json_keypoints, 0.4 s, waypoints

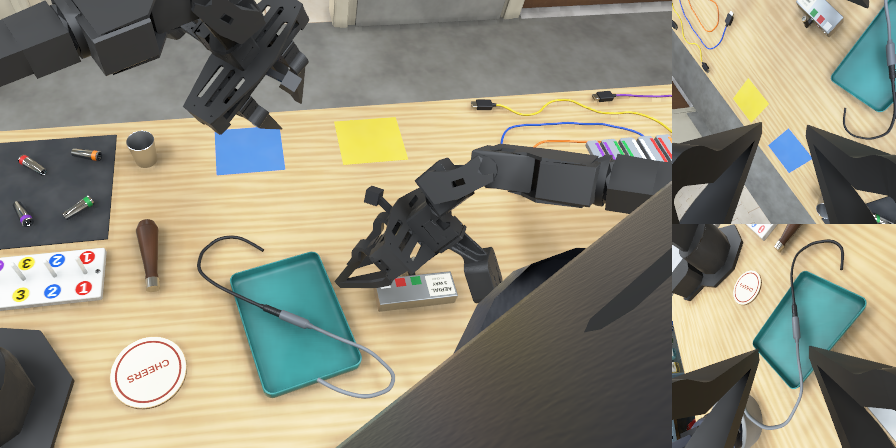R 201 35 989, -16 59 -79, 84 -34 -43, 40. L 342 127 1104, 28 -32 -91, -74 53 -42, 36. Camera -139 69 1561, 58 -2 -81, 4 -100 5
{"right": {"points": [220.9, -35.9, 1083.6, 175.9, 45.5, 1002.1, 226.4, 25.2, 976.2]}, "left": {"points": [308.3, 164.8, 1212.5, 321.9, 141.7, 1092.2, 362.9, 112.2, 1115.4]}}

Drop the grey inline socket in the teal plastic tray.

{"right": {"points": [224.4, -17.6, 1029.9, 174.2, 63.7, 951.3, 224.2, 45.1, 923.2]}, "left": {"points": [308.3, 164.6, 1212.5, 322.1, 141.5, 1092.3, 362.9, 112.2, 1115.3]}}
